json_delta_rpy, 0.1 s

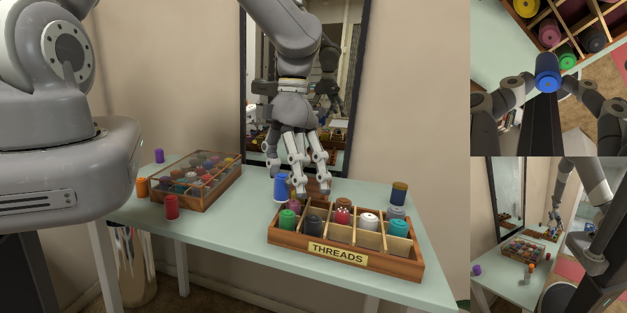R 456 115 148, -9 -6 -99, 22 -97 4, 30, tips 0 -29 175, 30 98 174, 0 25 178, -30 98 175. Base. Camera 222 -392 375, 23 92 -32, 97 -24 -1

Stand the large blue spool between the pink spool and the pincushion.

{"arm": {"position": {"x": 19.5, "y": -7.5, "z": -1.4}, "rotation": {"roll": 0.0, "pitch": -0.1, "yaw": -1.6}, "grip": 0.10, "thumb": {"thumb_x": 0.0, "thumb_y": -1.0, "thumb_z": 0.0}, "ring": {"ring_x": 0.0, "ring_y": -1.3, "ring_z": 0.6}}}
